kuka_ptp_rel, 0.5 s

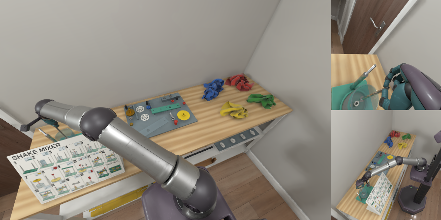R joints -42 66 0 40 -4 33 4, 640 536 214, 8 3 -100, 76 65 8, 0, tips 18 35 106, 21 53 108, 6 45 63, -10 43 56, -22 42 51. Torso joints 810. Base. Camera 16 128 832, 61 -25 -75, -37 -93 0

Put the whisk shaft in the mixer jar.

PTP_REL {A1 0.13, A2 -0.19, A3 0.07, A4 0.34, A5 0.02, A6 -0.15, A7 -0.13}
